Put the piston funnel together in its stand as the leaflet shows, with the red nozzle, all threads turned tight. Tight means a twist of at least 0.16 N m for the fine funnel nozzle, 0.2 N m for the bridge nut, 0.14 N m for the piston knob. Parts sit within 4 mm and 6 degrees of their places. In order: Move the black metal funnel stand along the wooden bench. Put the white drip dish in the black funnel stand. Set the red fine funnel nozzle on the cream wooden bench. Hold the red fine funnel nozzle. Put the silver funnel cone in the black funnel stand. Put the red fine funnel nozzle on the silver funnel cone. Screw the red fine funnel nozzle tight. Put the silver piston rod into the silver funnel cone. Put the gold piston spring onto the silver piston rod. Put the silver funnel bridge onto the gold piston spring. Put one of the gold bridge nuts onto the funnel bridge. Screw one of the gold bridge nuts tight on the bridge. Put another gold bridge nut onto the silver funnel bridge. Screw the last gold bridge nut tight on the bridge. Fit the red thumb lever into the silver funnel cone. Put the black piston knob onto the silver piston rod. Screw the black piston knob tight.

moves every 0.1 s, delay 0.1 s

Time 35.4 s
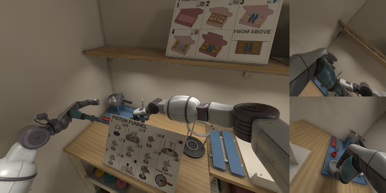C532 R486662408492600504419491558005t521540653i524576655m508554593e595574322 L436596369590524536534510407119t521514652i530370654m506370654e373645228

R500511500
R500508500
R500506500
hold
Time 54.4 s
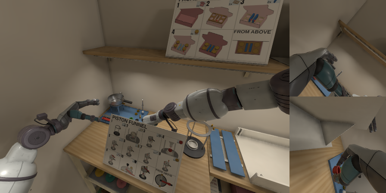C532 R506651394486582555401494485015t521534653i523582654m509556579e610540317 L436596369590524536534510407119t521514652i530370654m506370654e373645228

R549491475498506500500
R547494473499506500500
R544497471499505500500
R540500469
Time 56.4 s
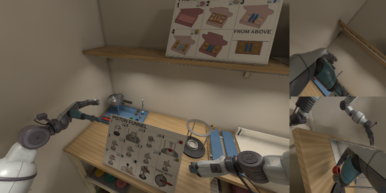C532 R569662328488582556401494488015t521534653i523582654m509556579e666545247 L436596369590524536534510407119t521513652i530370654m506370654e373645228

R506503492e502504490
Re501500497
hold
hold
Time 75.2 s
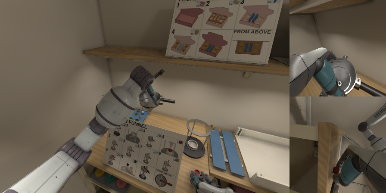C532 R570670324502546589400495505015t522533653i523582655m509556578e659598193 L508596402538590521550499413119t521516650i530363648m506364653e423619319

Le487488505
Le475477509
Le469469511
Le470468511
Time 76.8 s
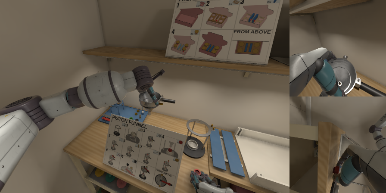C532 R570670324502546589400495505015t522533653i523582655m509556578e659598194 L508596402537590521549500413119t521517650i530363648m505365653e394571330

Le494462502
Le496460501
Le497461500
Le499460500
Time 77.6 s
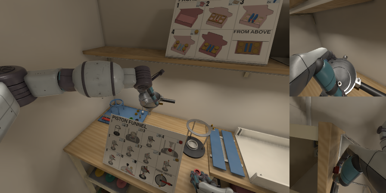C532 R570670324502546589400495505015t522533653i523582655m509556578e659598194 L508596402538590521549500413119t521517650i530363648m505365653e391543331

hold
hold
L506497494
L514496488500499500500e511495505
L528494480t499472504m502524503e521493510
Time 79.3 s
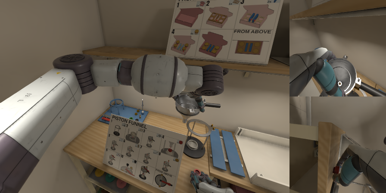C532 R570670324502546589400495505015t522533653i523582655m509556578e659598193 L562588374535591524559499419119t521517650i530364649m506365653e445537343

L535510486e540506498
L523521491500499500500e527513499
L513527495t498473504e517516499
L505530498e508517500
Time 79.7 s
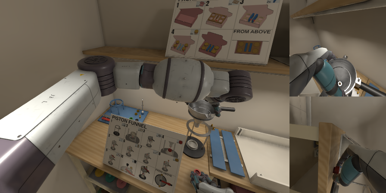C532 R570670324502546589400495505015t522533653i523582655m509556578e659598194 L577592368534591525562499421119t521517650i530364649m506365653e462539343

L503530498e505517500
L501527498e503516500
L501520498e502511500
L501514499e502507500
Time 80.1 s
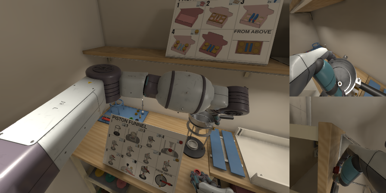C532 R570670324502546589400495505015t522533653i523581655m509556578e659598193 L579604367534590526562499422119t521517650i530364649m506365653e465546342

L500508499
hold
hold
L500499500
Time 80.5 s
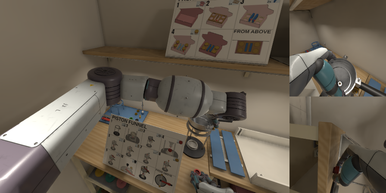C532 R570670324502546589400495505015t522533653i523581655m509556578e659598193 L579608367534590526562499421119t521517650i530364649m506365653e465548342

hold
hold
L501499500500499501500
L501499500500499502500
L503499501501500505500
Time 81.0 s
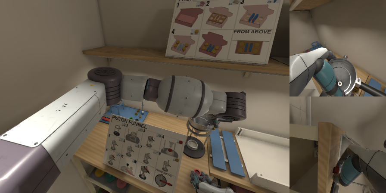C532 R570670324502546589400495505015t522533653i523581655m509556578e659598193 L579609367534591526562499422119t521517650i530364649m506365653e466548342

L504500502501500507500
L505500501501500508500
L504501501500500508500e516504497
L503501502500500506500e511510498
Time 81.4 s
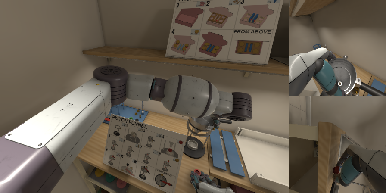C532 R570670324502546589400495505015t522533653i523581655m509556578e659598193 L580609368526593527562505422119t521517650i530364649m506366653e471547341

L502504502500500503500
L500503501e502508499
L500502498
L500502498
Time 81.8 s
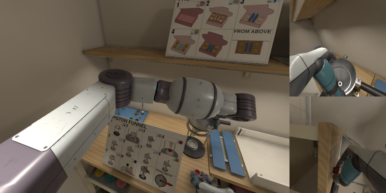C532 R570670324502546589400495505015t522533653i523581655m509556578e659598193 L581610368520594527562509422119t521517650i530364649m506366654e474550340

L500502499
L500503500
L500503501
L502503501
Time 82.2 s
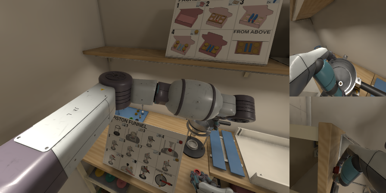C532 R570671324502546589400495505015t522533653i523581655m509556578e659598194 L581611368521594527562509422119t521517650i530364649m506366654e474552341

L503503501
L504500500
hold
L501500500
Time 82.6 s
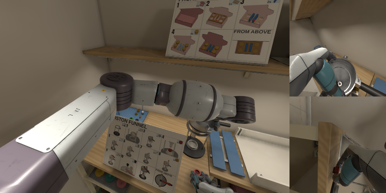C532 R570670324502546589400495505015t522533653i523581655m509556578e659598193 L582613368520594526562509422119t520517650i530364649m506366654e475552340

L501501500
L500502500500500498500
Rt501515496
L499501499500500498500
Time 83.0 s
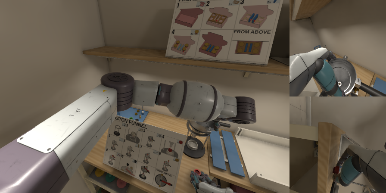C532 R570670324502546589400495505015t522533653i523581655m509556578e659598194 L582613368520594527562509422119t520517650i530364649m506366654e475553340

L499501499500500497500
L499502500500500497500
L498502501500500496500t500473504i497524505m502524503
L498501501500500496500
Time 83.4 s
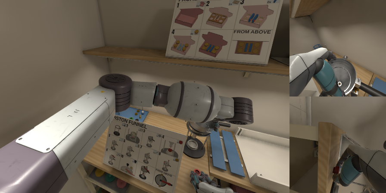C532 R570670324502546589400495505015t522533653i523581655m509556578e659598194 L582614368523594526562507422119t520517650i530364649m506365654e473554341

L497502501500500495500
L497502501500500495500
L496503500500500495500
L497504500500500496500
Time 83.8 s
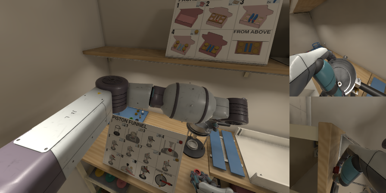C532 R570670324502546589400495505015t522533653i523581655m509556578e659598194 L581615368529592526562503422119t520517650i529364649m505366654e470556342

L497505501500500497500
hold
L499501501
hold
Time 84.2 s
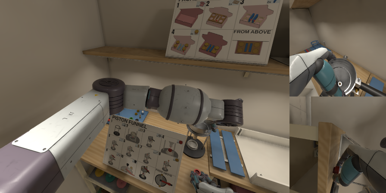C532 R570670324502546589400495505015t522533653i523581655m509556578e659598194 L580617368532591526562500422119t521518650i529364649m505366654e467558342

hold
L500502500t500486503i499512503m501512502
Lt499500500i499500500m500500501e500498500
Lt500501500i500499500m500499500
Lt499501499i499500499
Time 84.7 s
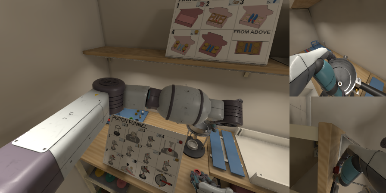C532 R570671324502546589400495505015t522533653i523581655m509556578e659598194 L580617369532591526562500422119t521519649i530363648m505364654e467558342

Li500500499m500500499
Lt500499500i500499499m500499499
Lt500504497i499495497m500495496
Lt500508494i500488492m500489491
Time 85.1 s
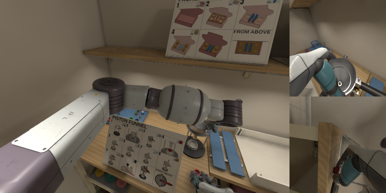C532 R570671324502546589400495505015t522533653i523581655m509556578e659598194 L580617368533591526562500422119t521521648i530361647m505363653e467558342

Lt504511493i500488492
Lt501506496i501493495m500494495
Lt499502498i500499499
Li500502501
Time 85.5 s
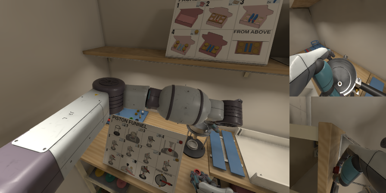C532 R570671324502546589400495505015t522533653i523581655m509556578e659598194 L580617368533591526562500422119t523530642i530350639m505353644e467558342

Lt499500500i500502502
Li500502503m500501500
Li500503503
hold
hold
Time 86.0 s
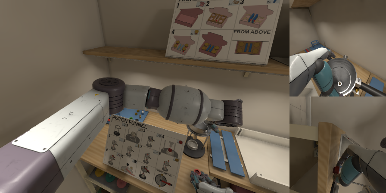C532 R570671324502546589400495505015t522533653i523581655m509556578e659598194 L580617368533591526562500422119t522531642i530353642m505354644e467558342

L499497500
L499494500
L498486499
L497478498499500500500
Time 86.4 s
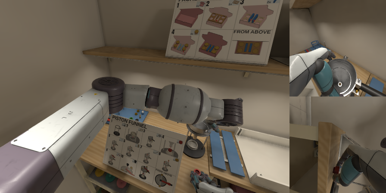C532 R570671324502546589400495505015t522533653i523581655m509556578e659598194 L580615368533591526562500422119t522530642i530354643m505354644e466557342

L493470499499501500500e492482502
L486468502499502501500e485478503
L472477509499505504500e470481504
L459490514498508506500e457487504
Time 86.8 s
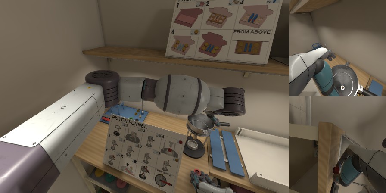C532 R570670324502546589400495505015t522533653i523581655m509556578e659598194 L575604368532591525561500421119t522530642i530354643m505354644e462551343

L450500519498510506500e447491503
L447504520497510506500e444493501
L447506521497510507500e444494498
L448506520497510507500e446493495
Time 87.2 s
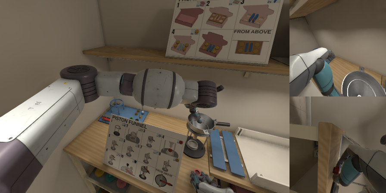C532 R570670324502546589400495505015t522533653i523581655m509556578e659598193 L555604375526595518550503413119t522530642i530354643m505354644e443547344

L448506520497511507500e447493492
L448507520497511507500e448495490
L447506520498510507500e450495489
L448505520498510507500e452495487
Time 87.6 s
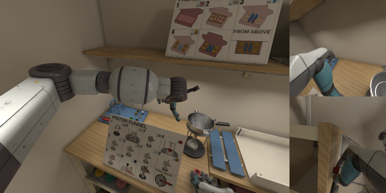C532 R570670324502546589400495505015t522533653i523581655m509556578e659598194 L534607384519598511535504406119t522530642i530354643m505354644e421544342

L448507520498510507500e454496485
L448506520498510507500e456496484
L448507519497510507500e458497483
L448507519497510506500e460499482
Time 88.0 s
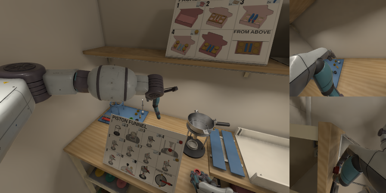C532 R570670324502546589400495505015t522533653i523581655m509556578e659598194 L512609392509599506521504402119t522530642i530354643m505354644e402542336

L449504520498510506500e462497481
L451505518498510506500e467498482
L462506514498508505500e475499486
L474503510499505503500
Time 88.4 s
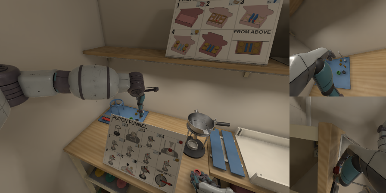C532 R570670324502546589400495505015t521533653i523581655m509556578e659598194 L491612399501600502506502400119t522530642i530354643m505354644e387542329

L488502505
hold
hold
hold
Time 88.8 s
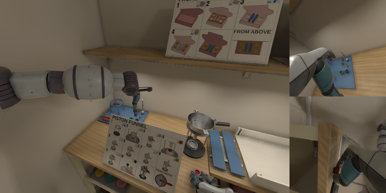C532 R570670324502546589400495505015t521533653i523581655m509556578e659598194 L486613401499600501503501400119t522530642i530354643m505354644e383542326

hold
Le498513500
Le497528499
Le497536499
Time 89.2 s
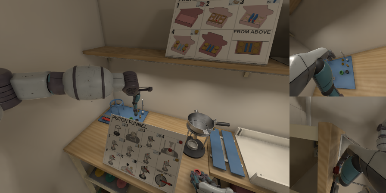C532 R570670324502546589400495505015t521533653i523581655m509556578e659598194 L487612401499600501503501400119t522530642i530354643m505354644e383543326

Le498536498
Le500537498
Le501537498
Le503536498
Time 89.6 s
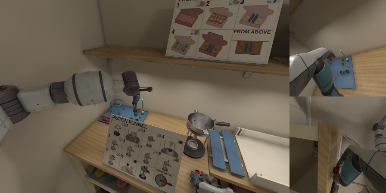C532 R570670324502546589400495505015t521533653i523581655m509556578e659598194 L487612401499600501504501400119t522530642i530354643m505354644e382558325

Le505537497
Le506536496
Le508536496
Le510537496
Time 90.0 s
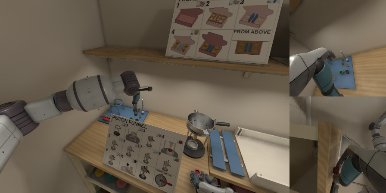C532 R570670324502546589400495505015t521533653i523581655m509556578e659598194 L486612401499600501504501400119t522530642i530354643m505354644e383572324

Le511536496
Le513536495
Le515536495
Le517536495
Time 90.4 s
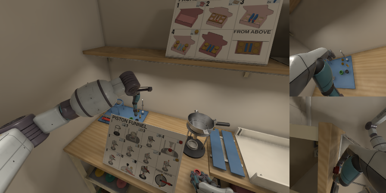C532 R570670324502546589400495505015t521533653i523581655m509556578e659598194 L486612401500600501504501400119t522530642i530354643m505354644e387587322

Le519535494
Le521535494
L501499500e523533493
Le524534493
